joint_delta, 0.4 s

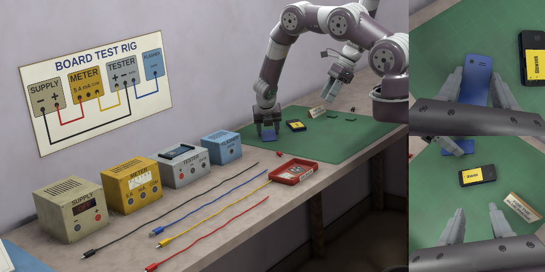R joints 10 1 67 94 -86 -28 -144, 426 -148 100, 39 41 -82, 71 -70 -1, 45. L joints -7 56 18 79 79 23 58, 569 40 18, 29 -42 -86, -82 -57 0, 51. Torso joints 719. Base. Camera -439 1610 686, 60 -72 -33, -79 -60 -12

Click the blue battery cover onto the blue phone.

L473435502552511482529490
